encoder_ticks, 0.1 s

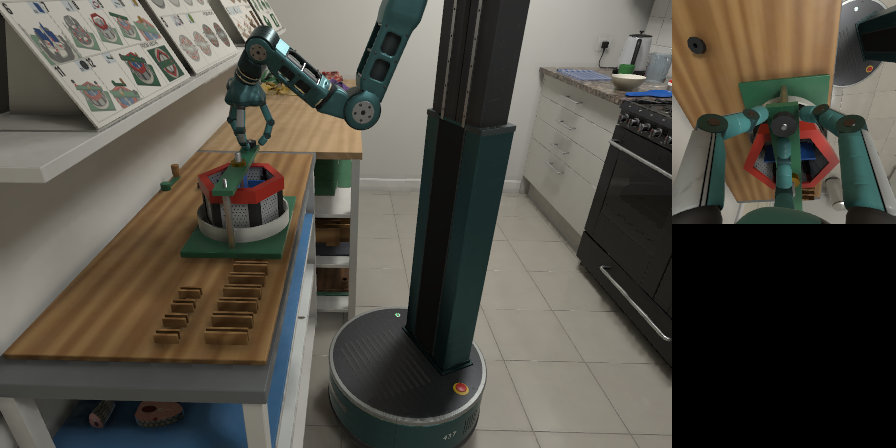R joints 15 14 117 -28 -99 -147, 438 -152 191, 0 0 -100, -49 87 0, 43, tips 0 -30 152, 26 15 153, -26 15 152. Torso joints 786. Base. Camera 670 926 527, -35 -81 -47, -92 40 0
2224,2203,3380,1735,923,374,43,0,-30,152,26,15,153,-26,15,152,786,0,0,2048

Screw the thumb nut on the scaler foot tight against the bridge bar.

2225,2203,3380,1737,925,373,43,0,-29,152,24,14,153,-26,16,152,786,0,0,2048
